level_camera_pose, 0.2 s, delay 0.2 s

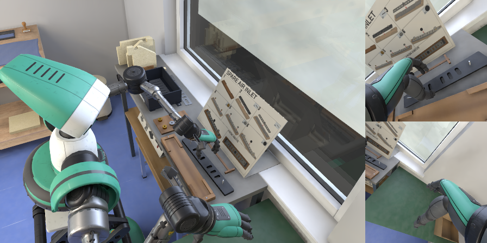R 84 648 332, 0 100 0, 92 0 39, 96, tips 15 -12 123, 21 106 124, 4 106 125, -13 107 122, -28 104 102. L 103 910 821, 1 100 0, -87 1 -49, 58, tips 15 -10 124, 24 -83 126, 7 -83 126, -10 -40 66, -22 -39 60. Base. Camera 981, 0 67 75, 100 0 0
R521662333500600500592500539096t500500500i500500500m500500500r500500500l500500500 L526727455501600500413501451058t500500500i500500500m500500500r500500500l500500500 B500500500

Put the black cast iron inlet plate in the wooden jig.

L526740455501600500413501451053t500496500i500502500m500502500
